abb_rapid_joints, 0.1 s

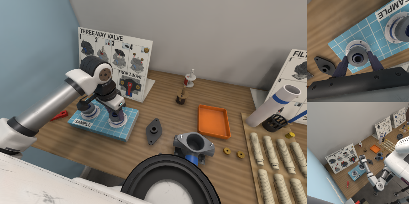R joints -114 95 75 132 77 98 -2, 473 253 900, 0 1 -100, 30 95 0, 56. Torso joints 548. Base. Camera 243 21 1334, 60 18 -78, 28 -96 0
MoveAbsJ [-113.8,95.1,75.3,132.2,76.5,97.6,-2.2], vmax, fine, tool0;
g_MoveTo 55.8;
Set_torso [548.1];
Set_base [0.0,0.0,0.0];

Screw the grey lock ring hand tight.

MoveAbsJ [-113.9,95.0,75.2,132.2,76.6,97.6,25.8], vmax, fine, tool0;
g_MoveTo 46.7;
Set_base [0.1,0.0,0.0];
